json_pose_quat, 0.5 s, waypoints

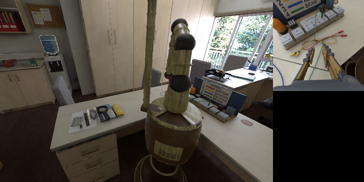R 449 -70 129, 14 -60 -79, -98 -22 0, 30. Base. Camera -677 31 712, 83 30 -46, 35 -94 1
{"arm": {"position": [0.449, -0.070, 0.129], "rotation": [0.202, 0.738, -0.591, 0.254], "gripper": 0.030}, "base": [0.000, 0.000, 0.000]}

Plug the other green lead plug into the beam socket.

{"arm": {"position": [0.480, 0.085, 0.109], "rotation": [0.042, 0.668, -0.742, 0.033]}}
